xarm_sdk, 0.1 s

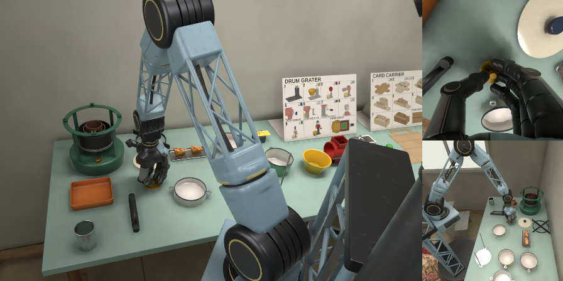R 523 -359 817, 0 -6 -100, -15 -99 6, 14, tips 0 -18 176, 30 5 176, 0 19 179, -30 6 176. Base. Camera 100 451 1695, 20 -77 -60, -94 -32 10
arm.set_servo_cartesian([523.1, -358.8, 817.2, 176.6, -0.3, -8.9])
arm.set_gripper_position(76)
arm.move_thumb(0.0, -18.3, 175.9)
arm.move_index(30.3, 4.8, 176.3)
arm.move_middle(0.0, 18.7, 179.1)
arm.move_ring(-30.3, 5.6, 176.1)
base.move(0.0, 0.0, 0.0)

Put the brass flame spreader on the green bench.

arm.set_servo_cartesian([522.9, -358.9, 816.6, 176.6, -0.2, -8.8])
arm.set_gripper_position(98)
arm.move_thumb(0.0, -20.9, 176.0)
arm.move_index(30.3, 8.1, 176.3)
arm.move_middle(0.0, 21.4, 179.2)
arm.move_ring(-30.3, 9.0, 176.1)
base.move(0.1, -0.2, 0.0)
